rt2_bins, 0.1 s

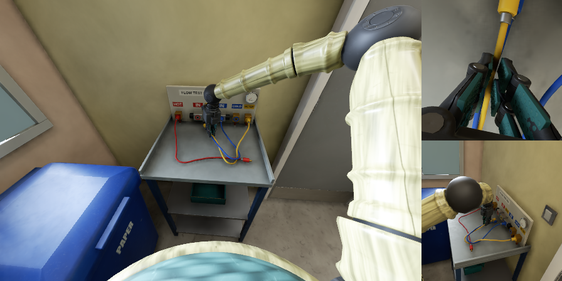R 777 -54 50, 11 4 -99, 26 -97 -1, 10. Base. Head -4 40. Camera 135 -7 533, 76 -5 -65, -7 -100 0

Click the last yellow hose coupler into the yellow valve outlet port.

0 126 127 130 129 128 110 240 128 128 128 128 128
